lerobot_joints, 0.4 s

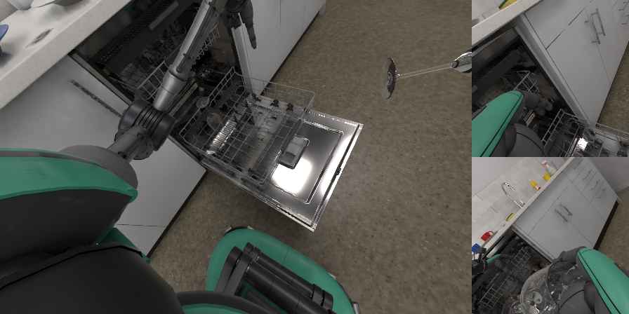R joints 62 27 -3 74 106 -80 16, 662 -170 753, -34 93 -12, 94 34 -2, 69, tips 15 6 124, 21 89 126, 4 91 125, -13 85 121, -28 87 109. L joints 75 39 -29 96 12 -94 65, 729 338 726, 23 4 -97, -68 -71 -19, 92, tips 15 7 124, 24 -100 125, 6 -100 125, -10 -40 66, -21 -39 59. Torso joints 24. Base. Head 32 40. Camera 267 45 992, 27 41 -87, 47 -85 -25
{"right_j1.pos": 61.6, "right_j2.pos": 26.7, "right_j3.pos": -3.3, "right_j4.pos": 73.9, "right_j5.pos": 105.6, "right_j6.pos": -80.0, "right_j7.pos": 15.7, "right_grip.pos": 72, "right_thumb_x.pos": 14.6, "right_thumb_y.pos": 6.0, "right_thumb_z.pos": 124.3, "right_index_x.pos": 20.8, "right_index_y.pos": 89.1, "right_index_z.pos": 125.6, "right_middle_x.pos": 3.9, "right_middle_y.pos": 90.6, "right_middle_z.pos": 125.2, "right_ring_x.pos": -12.8, "right_ring_y.pos": 84.7, "right_ring_z.pos": 121.3, "right_little_x.pos": -27.5, "right_little_y.pos": 86.6, "right_little_z.pos": 109.3, "left_j1.pos": 74.9, "left_j2.pos": 38.6, "left_j3.pos": -28.7, "left_j4.pos": 95.6, "left_j5.pos": 12.0, "left_j6.pos": -93.6, "left_j7.pos": 64.8, "left_grip.pos": 96, "left_thumb_x.pos": 14.9, "left_thumb_y.pos": 6.8, "left_thumb_z.pos": 124.2, "left_index_x.pos": 23.6, "left_index_y.pos": -99.9, "left_index_z.pos": 125.3, "left_middle_x.pos": 6.5, "left_middle_y.pos": -100.4, "left_middle_z.pos": 125.0, "left_ring_x.pos": -10.0, "left_ring_y.pos": -40.0, "left_ring_z.pos": 65.9, "left_little_x.pos": -21.5, "left_little_y.pos": -38.7, "left_little_z.pos": 59.1, "t1.pos": 23.8, "forward.pos": 0.0, "left.pos": 0.0, "turn_left.pos": 0.0, "pan.pos": 32.0, "tilt.pos": 39.9}

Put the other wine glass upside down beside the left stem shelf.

{"right_j1.pos": 60.0, "right_j2.pos": 18.3, "right_j3.pos": -1.0, "right_j4.pos": 67.9, "right_j5.pos": 117.1, "right_j6.pos": -83.1, "right_j7.pos": 23.0, "right_grip.pos": 56, "right_thumb_x.pos": 15.8, "right_thumb_y.pos": 33.5, "right_thumb_z.pos": 121.4, "right_index_x.pos": 19.8, "right_index_y.pos": 73.2, "right_index_z.pos": 124.6, "right_middle_x.pos": 3.9, "right_middle_y.pos": 80.6, "right_middle_z.pos": 125.2, "right_ring_x.pos": -11.7, "right_ring_y.pos": 81.9, "right_ring_z.pos": 121.5, "right_little_x.pos": -27.5, "right_little_y.pos": 86.5, "right_little_z.pos": 109.3, "left_j1.pos": 84.4, "left_j2.pos": 32.8, "left_j3.pos": -31.1, "left_j4.pos": 100.1, "left_j5.pos": 17.0, "left_j6.pos": -96.7, "left_j7.pos": 56.3, "left_grip.pos": 96, "left_thumb_x.pos": 15.0, "left_thumb_y.pos": 6.5, "left_thumb_z.pos": 123.6, "left_index_x.pos": 23.5, "left_index_y.pos": -100.5, "left_index_z.pos": 125.3, "left_middle_x.pos": 6.5, "left_middle_y.pos": -100.6, "left_middle_z.pos": 125.0, "left_ring_x.pos": -10.0, "left_ring_y.pos": -39.9, "left_ring_z.pos": 65.9, "left_little_x.pos": -20.8, "left_little_y.pos": -39.1, "left_little_z.pos": 58.6, "t1.pos": 23.2, "forward.pos": 0.0, "left.pos": 0.0, "turn_left.pos": 0.0, "pan.pos": 31.9, "tilt.pos": 39.8}
